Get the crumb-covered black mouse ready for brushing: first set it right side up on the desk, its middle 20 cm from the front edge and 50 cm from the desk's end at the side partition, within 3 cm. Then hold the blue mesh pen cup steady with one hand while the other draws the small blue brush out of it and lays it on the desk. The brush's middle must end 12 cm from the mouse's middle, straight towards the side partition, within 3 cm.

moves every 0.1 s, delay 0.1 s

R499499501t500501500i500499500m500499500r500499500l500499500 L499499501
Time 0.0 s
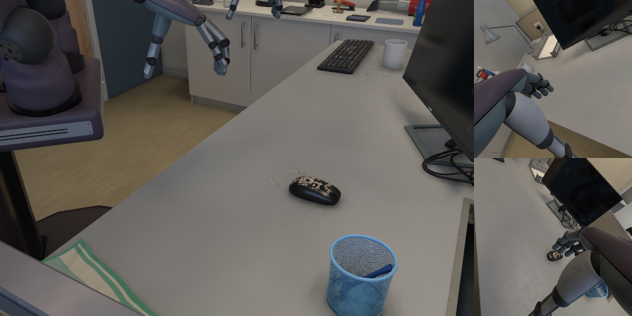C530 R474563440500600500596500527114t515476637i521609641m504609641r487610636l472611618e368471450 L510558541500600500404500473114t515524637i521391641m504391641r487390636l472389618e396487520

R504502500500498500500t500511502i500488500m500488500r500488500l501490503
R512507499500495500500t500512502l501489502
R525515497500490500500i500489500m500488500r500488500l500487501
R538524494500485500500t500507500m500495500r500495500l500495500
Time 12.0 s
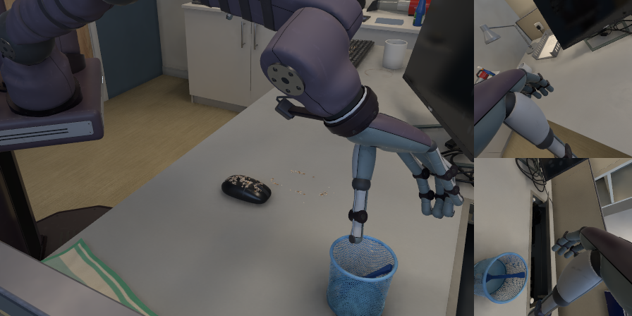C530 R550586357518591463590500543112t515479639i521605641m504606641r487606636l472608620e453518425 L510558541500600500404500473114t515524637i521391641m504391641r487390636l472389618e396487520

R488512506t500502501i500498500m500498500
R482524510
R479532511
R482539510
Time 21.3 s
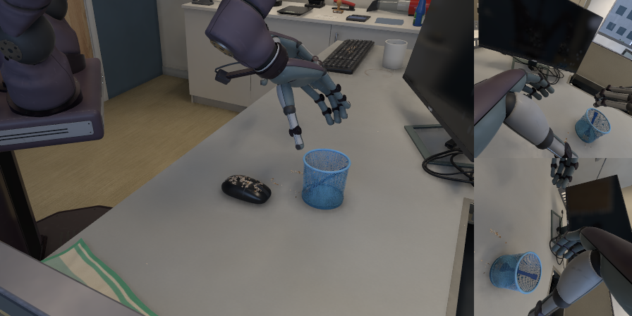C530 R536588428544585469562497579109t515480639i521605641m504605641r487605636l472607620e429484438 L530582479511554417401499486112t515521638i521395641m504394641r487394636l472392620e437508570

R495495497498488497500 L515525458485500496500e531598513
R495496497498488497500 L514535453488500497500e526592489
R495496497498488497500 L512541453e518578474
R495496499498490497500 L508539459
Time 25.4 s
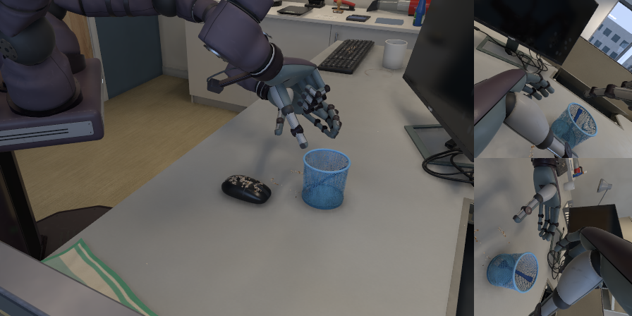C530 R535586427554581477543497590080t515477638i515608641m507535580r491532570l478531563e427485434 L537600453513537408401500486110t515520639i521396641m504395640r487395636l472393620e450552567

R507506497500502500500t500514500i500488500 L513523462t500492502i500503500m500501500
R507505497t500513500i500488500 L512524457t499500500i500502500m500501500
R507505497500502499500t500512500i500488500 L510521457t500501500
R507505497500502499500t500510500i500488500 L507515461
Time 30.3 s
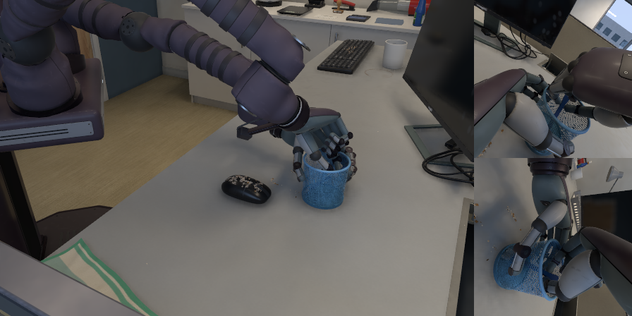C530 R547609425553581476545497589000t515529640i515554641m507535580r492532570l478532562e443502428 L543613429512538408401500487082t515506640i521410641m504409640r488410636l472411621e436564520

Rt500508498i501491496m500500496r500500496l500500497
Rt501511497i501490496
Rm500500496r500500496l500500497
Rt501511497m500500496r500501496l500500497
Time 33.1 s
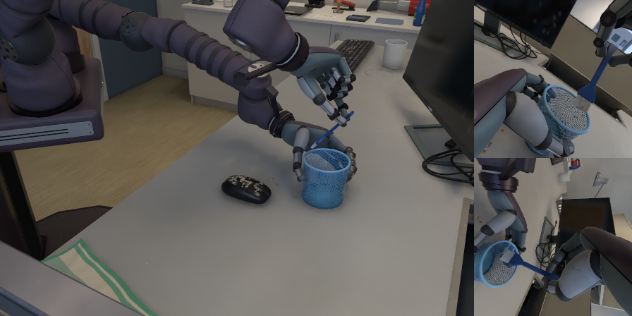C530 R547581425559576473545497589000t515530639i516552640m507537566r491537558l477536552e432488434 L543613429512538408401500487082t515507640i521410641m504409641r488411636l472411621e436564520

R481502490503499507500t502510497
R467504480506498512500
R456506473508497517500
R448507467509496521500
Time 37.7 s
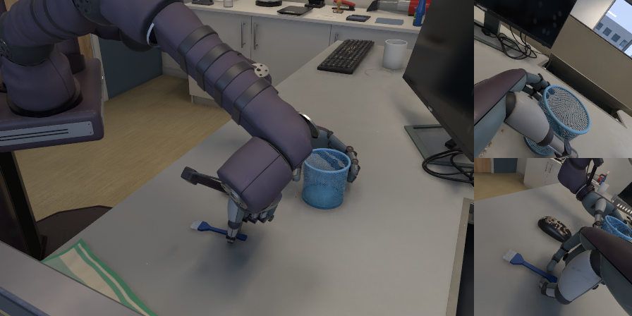C530 R498624397479597514533494594008t517525639i516558641m507537566r491537558l477536552e450524417 L543613429512537408401500487104t515517640i521399641m504399641r488397636l472395621e436564520

hold
Rt497494502
hold
hold
R497493500t496479500i500513500m500498506r500498505l500498504 L497497511t500507498i500492500m500492500r500492500l500493497
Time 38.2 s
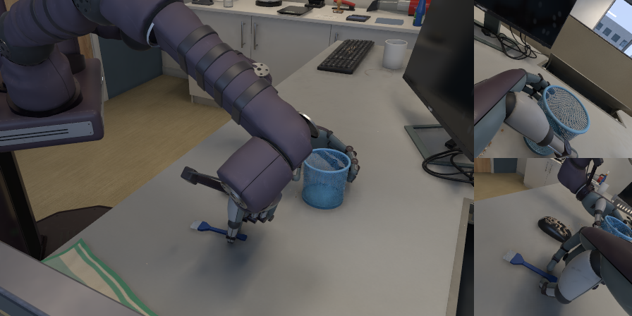C530 R498624397479597514533494594008t517525639i516558641m507537566r491537558l477536552e450524417 L543613429512537408401500487104t515517640i521399641m504399641r488397636l472395621e437563521

R497481500499502499500t496463498i500525500m500497509r500498506l500498505 L496494520
R497463500498503498500t497451495i500534500m500498509r500498506l500498505 L495488531t500506498
R499446502497505496500t501464495i500536500m499500507r500498506l500499506 L492481536
R503435505495507494500t502485498i500527499m499501505r500498506l500498505 L490474541
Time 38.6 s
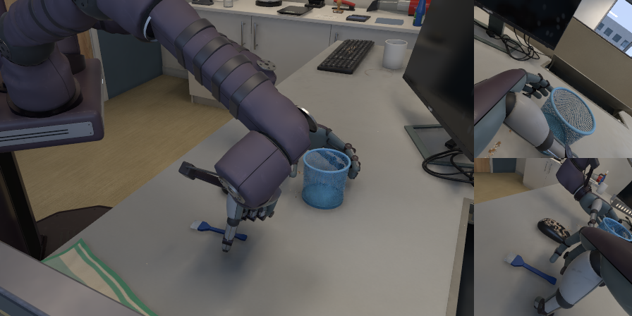C530 R498620397480597513534494594054t513490639i515583641m507534574r491534564l477534557e448520418 L543613433513538408401500486114t515524638i521391641m504391641r488390636l472388618e442559530

R509433509494510493500t502499501l500499504 L489469545
R519442515492512491500t501503501 L489464550e512484579
R528454520490515490500 L489461554e506479574
R536469525489516488500 L489460556
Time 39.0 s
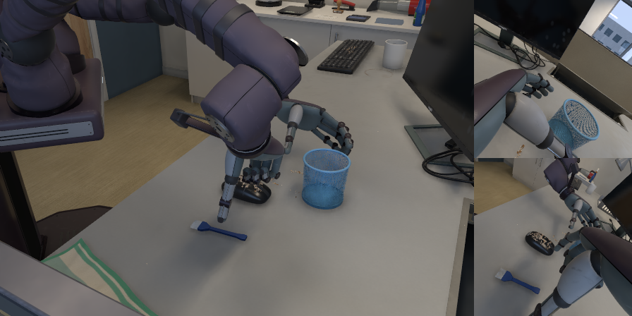C530 R500601399488599509542497591083t515475637i515609640m506535579r491532570l477532562e441505422 L541605446513538408401500486114t515524637i521391641m504391641r488390636l472388618e449554554

R541479527488518488500 L488459557
R543485529488518487500 L488460558
R544487529488518487500m500500501 L489460558
R545488530488518487500 L489462557
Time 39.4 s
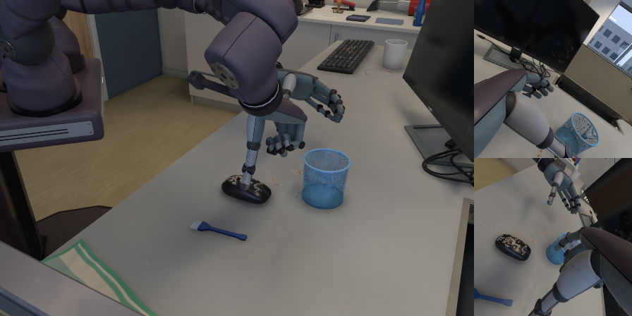C530 R513594406500600498557502582082t515475637i515609640m506535579r491532570l477532562e436494429 L538592463513537408401500486114t515524637i521391641m504391641r488390636l472388618e449546575

R545489530488517487500 L490464553
R545490530488517487500 L492471545
R545490530487517487500 L493477534
R544490529488517487500 L495485521
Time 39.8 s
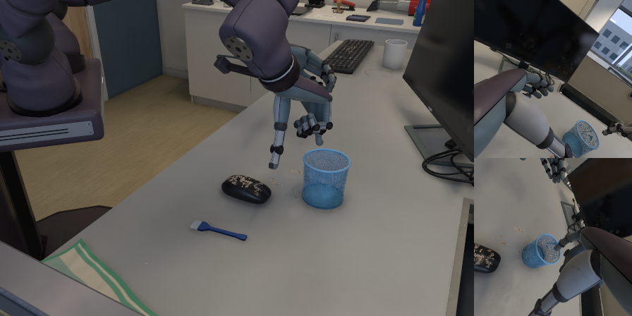C530 R528591413510598484572504570082t515475637i515609640m506535580r491532570l477532562e435489436 L536581479513537408401500486114t515524637i521391641m504391641r488390636l472388618e444532587

R542490528488516487500
R536491524490514489500 L498496505
R528493519492510491500
R517495512495506494500
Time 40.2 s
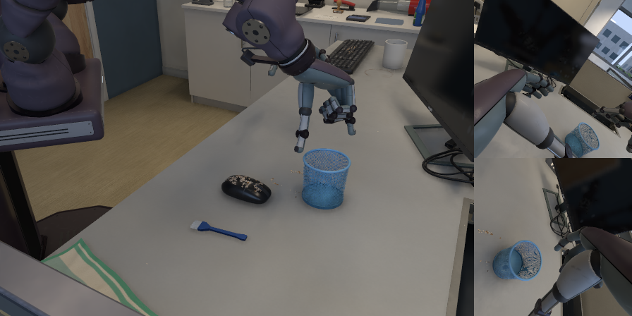C530 R541588421518594470583502556082t515475637i515609640m506535580r491532570l477532562e438487446 L535578484513537408401500486114t515524637i521391641m504391641r488390636l472388618e441526589

R508497507
hold
hold
hold
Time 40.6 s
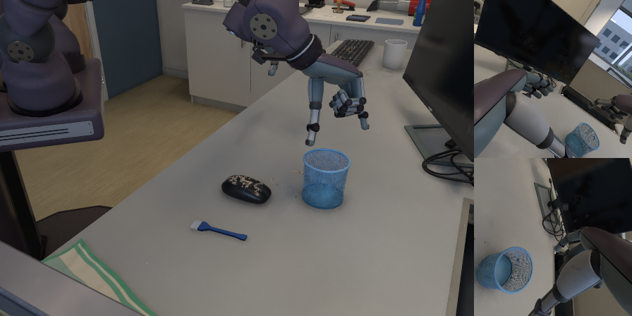C530 R546587423521592466586500551082t515475637i515609640m506535580r491532570l477532562e440487450 L535578484512538408401500487114t515524637i521391641m504391641r488390636l472388618e441525589

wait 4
L499500500
hold
hold
L499499500
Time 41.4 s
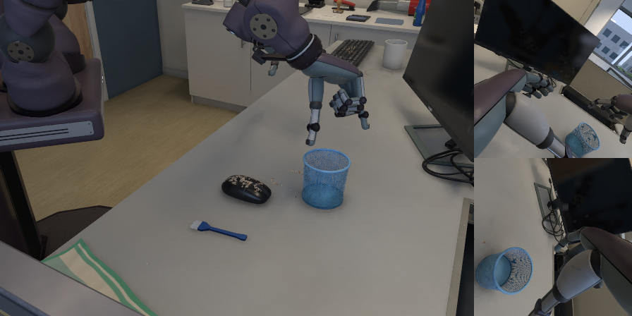C530 R546587423521591465586500551082t515475637i515609640m506535580r491532570l477532562e440487451 L535578484512537408401500487114t515524637i521391641m504391641r488390636l472388618e441525589

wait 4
Rm500500501
Ri502500500m500502515r500499508l500498503
Ri504500500m498519542r499504533l499496525
Ri505500500m498552554r497541561l494517554
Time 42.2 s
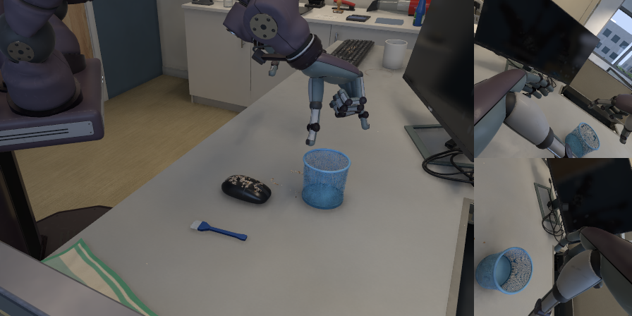C530 R546587423521591465586500551082t515475637i516609640m506535584r491532571l477532563e440487451 L535578484512538408401500487114t515524637i521391641m504391641r488390636l472388618e441525589

Rm498562540r497571555l492560556
Rm500546516r498569529l493576530
Rm500525502l499555503
Rm500514501r500515499l503523494
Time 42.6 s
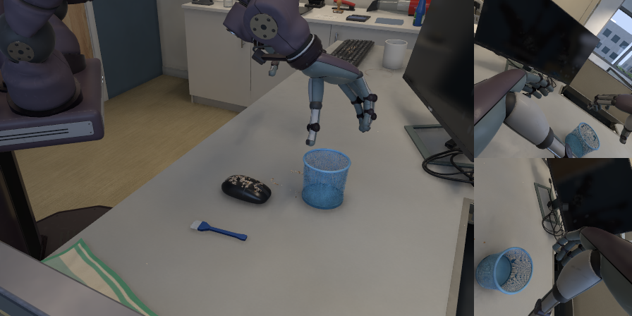C530 R546587423521591465586500551112t515476637i521609640m504596640r488595637l469584627e440487451 L535578484512538408401500487114t515524637i521391641m504391641r488390636l472388618e441525589

Rl503510495
hold
hold
hold
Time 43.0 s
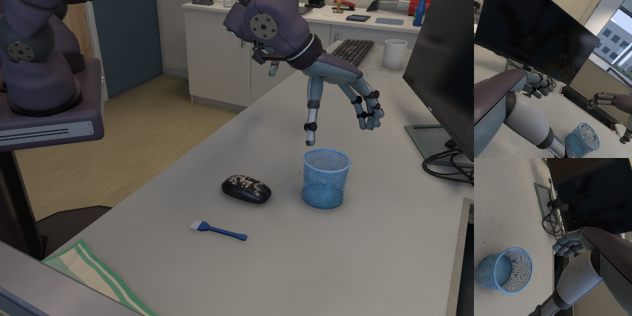C530 R546587423521591465586500551114t516476637i521609640m504610641r488610636l472609619e440487451 L535578484512538408401500487114t515524637i521391641m504391641r488390636l472388618e441525589

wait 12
Rt501500500
hold
hold
hold
Rt501500500
Rt499500500
hold
hold
Rt501500500
hold
hold
hold
R497508504t498505502i500494500m500495500r500495500l500497502
R494519508
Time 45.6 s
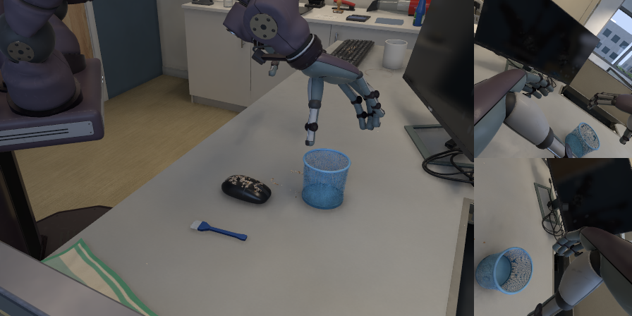C530 R546587423521591465586500551114t517475637i521609640m504610641r488610636l472610619e440487451 L535578484512538408401500487114t515524637i521391641m504391641r488390636l472388618e441525589

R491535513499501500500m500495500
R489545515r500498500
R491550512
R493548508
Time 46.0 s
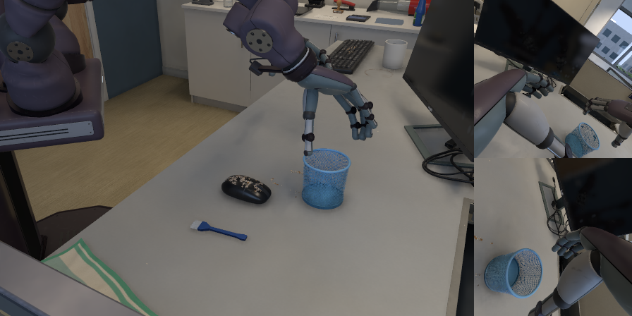C530 R544595426521591465586500551108t515480639i521604640m504604641r488605636l472607620e442488451 L535578484512538408401500487114t515524637i521391641m504391641r488390636l472388618e441525589

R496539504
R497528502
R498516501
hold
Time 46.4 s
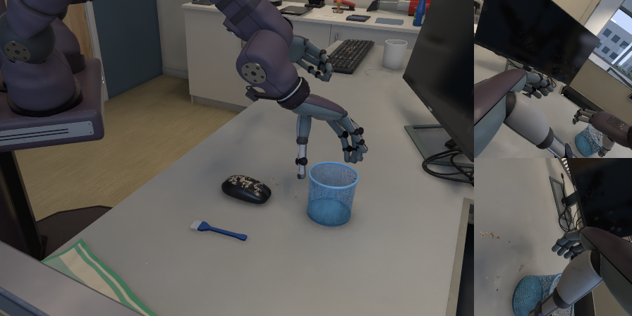C530 R543609428520591464586500550108t515480639i521604640m504604641r488604636l472607620e446493448 L535578484512538408401500487114t515524637i521391641m504391641r488390636l472388618e441525589

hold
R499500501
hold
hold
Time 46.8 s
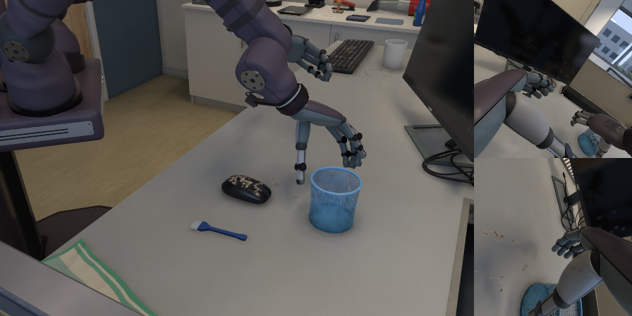C530 R543611428521591464586500551108t515480639i521604640m504604641r488604636l472607620e447494447 L535578484512538408401500487114t515524637i521391641m504391641r488390636l472388618e441525589

R499489501t500498500i500502500m500502500r500502500l500502499
R499478500
R499462497
R499452490
R500458471e486489497
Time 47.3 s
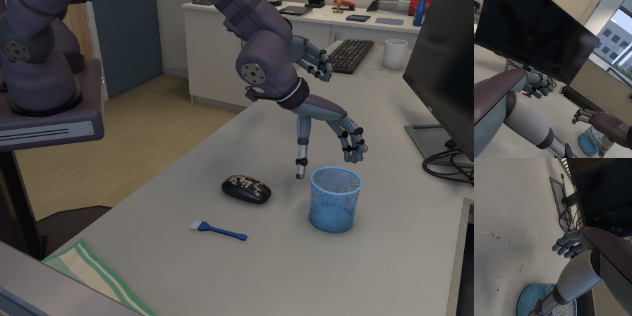C530 R543606428521591464586500551112t515478638i521605640m504606641r488606636l472608620e445492448 L535578484512537408401500487114t515524637i521391641m504391641r488390636l472388618e441525589

R500473455e492500483
R499498451e501511474
R499517460
R499530476
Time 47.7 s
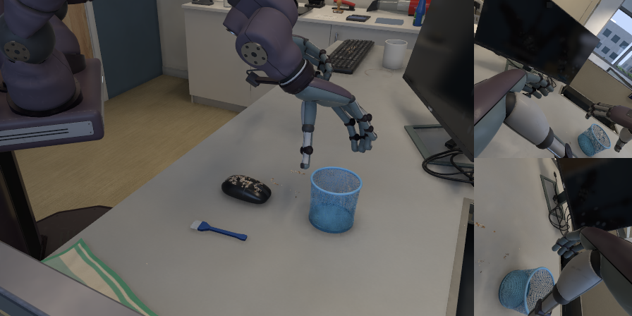C530 R543597417521591464586500550112t515479638i521605640m504606641r488606636l472608620e442490445 L535578484512538408401500487114t515524637i521391641m504391641r488390636l472388618e441525589

R499535488
R499532496
R499525499
R499515500
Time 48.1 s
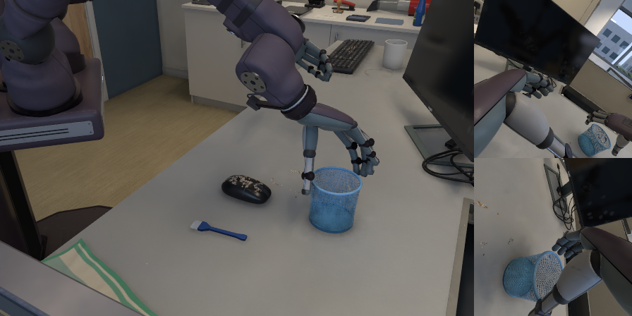C530 R543606411520591464586500550112t515479638i521605640m504606641r488606636l472608620e445496439 L535578484513538408401500486114t515524637i521391641m504391641r488390636l472388618e441525589

hold
hold
hold
hold
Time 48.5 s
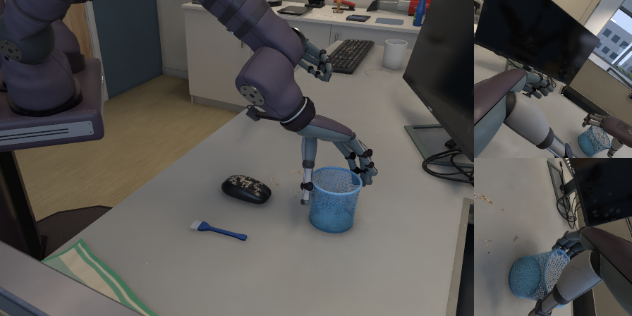C530 R543610411521591464586500550112t515479638i521605640m504606641r488606636l472608620e446498437 L535578484512538408401500487114t515524637i521391641m504391641r488390636l472388618e441525589

Rt500507501i500493500m500494500r500495500l500494501
Rt500514501i500487500m500488500r500489500l500486501
Ri500487500m500488500r500489500l500487500
Rt500507501i500499500m500488500r500489500l500489500
Rt500501503i500498501m500499500r500501500l500501500
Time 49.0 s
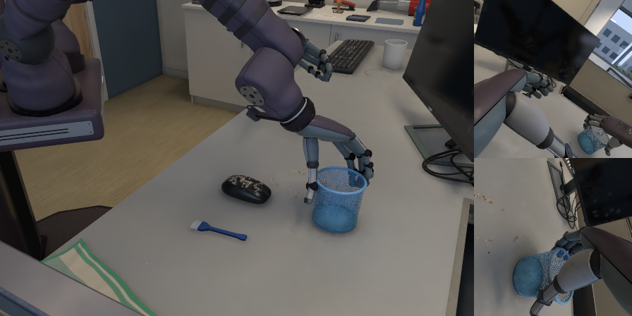C530 R543611411521591464586500551097t515486638i521597640m504598641r487598636l472595621e446498437 L535578484512538408401500487114t515524637i521391641m504391641r488390636l472388618e441525589

Rt499506503i500495501m501499500r500500499l500503500
Rt500511501i500489500m500499499r500498500l500501500
Rt500513502r500498500l500498500
Ri500493500r500498500
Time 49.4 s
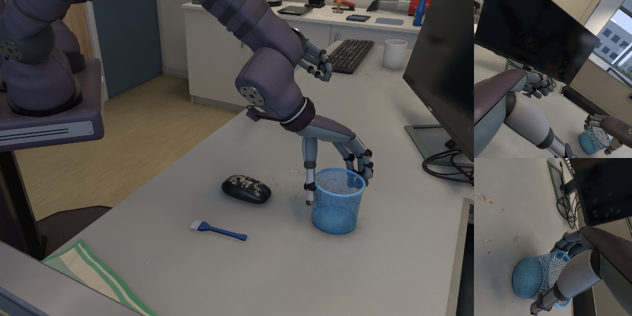C530 R543611411521591464586500550086t515492643i521592641m504595641r487595636l472595621e446498437 L535578484512538408401500487114t515524637i521391641m504391641r488390636l472388618e441525589

Rt500508500i500492500m500495500r500498500l500497500
hold
Rt500509500m500495500l500497500
Rt499511500i499492499m500495500r500498500l500498500
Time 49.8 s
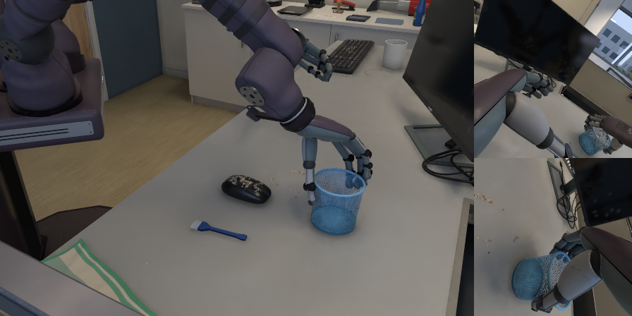C530 R543611411521591464586500550081t515494642i521589641m504592640r487593636l472591621e446498437 L535578484512538408401500487114t515524637i521391641m504391641r488390636l472388618e441525589

R499497500t499512500l500498500
R499489499t499513500l500498500
R499480494t500514501i500492500m501495500l500498500
R499479476t500514501l500498500
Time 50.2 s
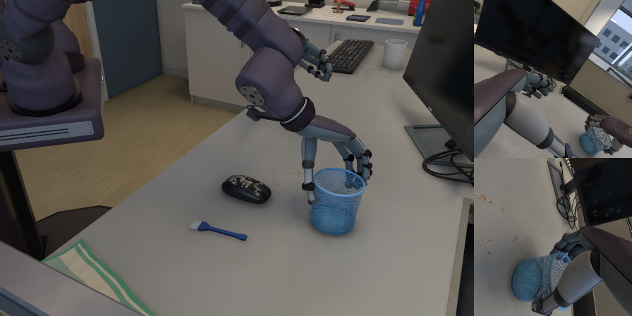C530 R543610411521591464586500550081t515494641i521588641m504591640r487592636l472589621e446498437 L535578484512538408401500487114t515524637i521391641m504391641r488390636l472388618e441525589

R499484456
R498491437
R498496428
R498497425
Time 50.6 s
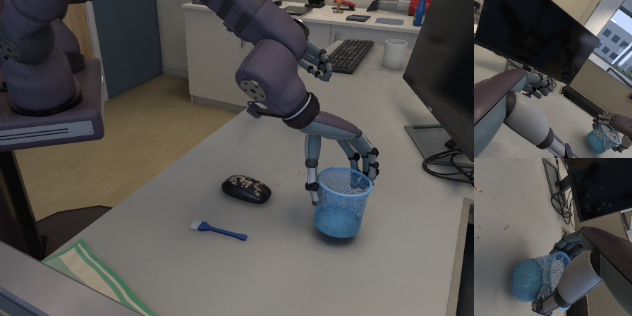C530 R543605401521591464586500551081t515494641i521588641m504591641r487592636l472587621e444498433 L535578484512538408401500487114t515524637i521391641m504391641r488390636l472388618e441525589

R498498424e505532470
R499498423
R498499426
R498505440
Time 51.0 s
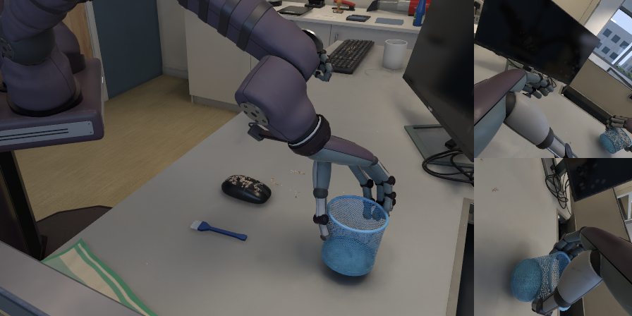C530 R543605378520591465586500551081t515494641i521588641m504591641r487592636l472587621e444507424 L535578484513538408401500486114t515524637i521391641m504391641r488390636l472388618e441525589

R498511456
R498515475
R499515488
R499510496
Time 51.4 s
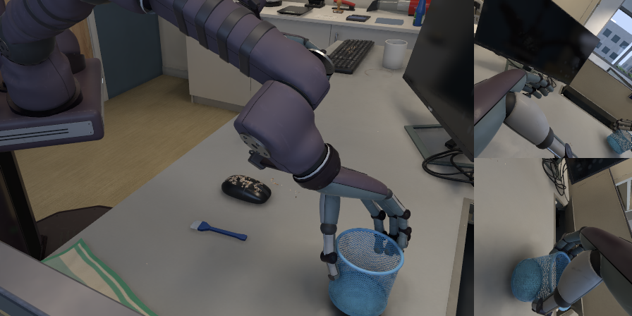C530 R542608362520591465586500551081t515494641i521588641m504591641r487592636l472587621e446517417 L535578484512538408401500487114t515524637i521391641m504391641r488390636l472388618e441525589

hold
hold
hold
hold
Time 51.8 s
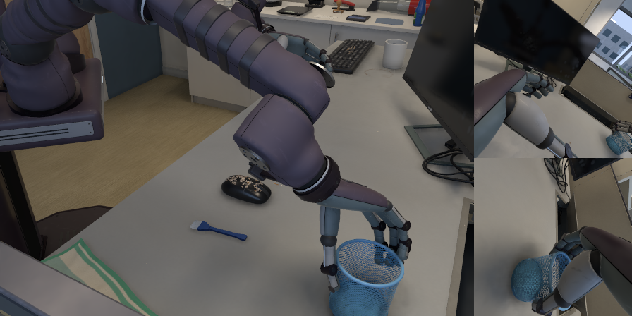C530 R542611361521591465586500551081t515494641i521588641m504591641r487592636l472587621e447520416 L535578484512538408401500487114t515524637i521391641m504391641r488390636l472388618e441525589

hold
Rt500511501i499494499m500496499
Rt500504501i500498500m500499500r500499500
Rt500499500i500501500m500501500r500501500l500501500
Rt500497500i500503500m500503500r500504500l500504500
Rt500495500i500505500m500505500r500506500l500506500
Rt500487498i500517500m500513500r500512500l500520499
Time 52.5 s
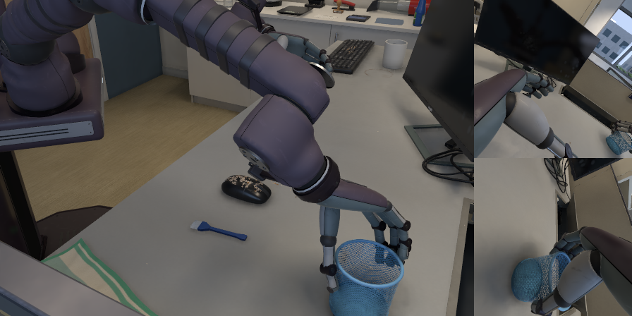C530 R542611361521591464586500551086t515491641i521590641m504593641r487595636l472590621e447520416 L535578484512538408401500487114t515524637i521391641m504391641r488390636l472388618e441525589

Rt500490498i500514500m500510500
Rt500494499l500509499
Rl500501500
hold
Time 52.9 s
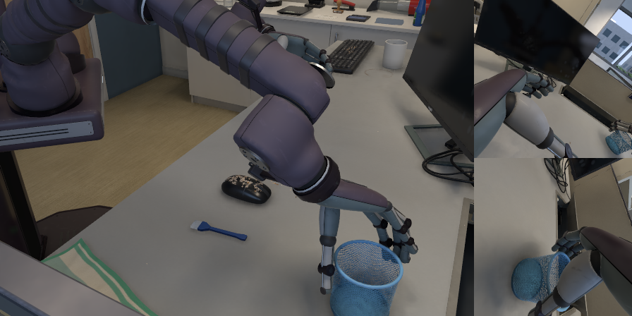C530 R542611361521591464586500551110t515480639i521605641m504604641r487605636l472607620e447520416 L535578484512538408401500487114t515524637i521391641m504391641r488390636l472388618e441525589

hold
hold
R499489501t500495498i500505500m500505500r500505500l500505497
R498478501
R497460502
